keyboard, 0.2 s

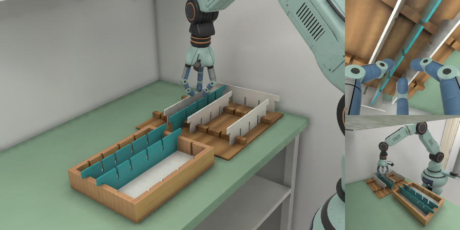R 56 499 1215, -6 100 5, -78 -7 62, 30, tips 0 -23 147, 20 11 147, -20 12 147. Base. Camera 599, -2 43 90, 100 5 0

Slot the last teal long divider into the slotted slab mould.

> f16 w1 x9 thumb 0 5 0 index -4 -2 0 middle 4 -3 0
